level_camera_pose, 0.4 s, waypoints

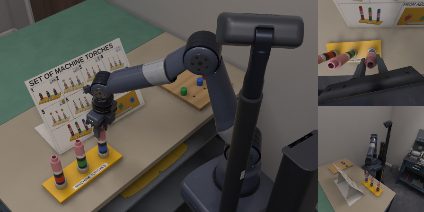R -203 1005 971, -14 99 8, 51 1 86, 31. Base. Camera 1147, 0 67 74, 100 0 0
R449751493486599508551501586031 B500500500

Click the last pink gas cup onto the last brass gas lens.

R450753493486599508551500586000
